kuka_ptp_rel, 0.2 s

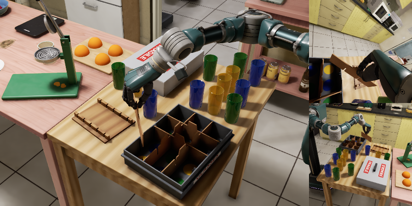R joints 82 29 -79 101 63 -61 27, 573 66 176, 10 2 -99, 69 72 9, 0, tips 15 40 123, 17 52 125, 6 52 124, -10 40 62, -21 38 55. Torso joints 638. Camera 130 726 832, 39 -67 -63, -87 -50 0

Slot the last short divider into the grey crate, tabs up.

PTP_REL {A1 -0.38, A2 1.14, A3 0.36, A4 3.47, A5 4.32, A6 1.12, A7 -6.67}
GRIP(0.2)
